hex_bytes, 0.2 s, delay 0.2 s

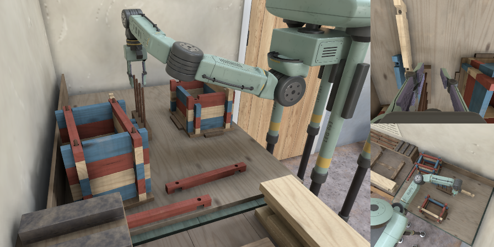R -195 363 1058, 1 100 0, 94 -1 35, 38. Base. Camera 1340, 1 47 88, 100 -1 0

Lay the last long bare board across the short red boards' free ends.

8E9659915800800800AF9800800800
